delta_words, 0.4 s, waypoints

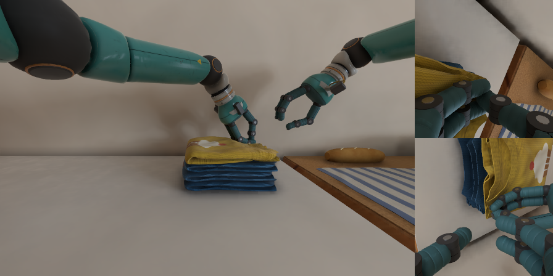R 226 30 480, -67 73 9, -74 -67 -8, 24, tips 0 -21 145, 12 20 146, -12 20 146. L 132 90 501, 56 79 26, 71 -61 34, 0, tips 0 1 143, 12 -2 145, -12 -2 145. Base. Head 0 10. Camera 976, 0 17 99, 100 0 0

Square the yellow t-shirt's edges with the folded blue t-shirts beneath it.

R away 1 close 1t500500500i500500500m500500500 L down 6 open 1t500488493i500510495m500509495 B500500500 E500500
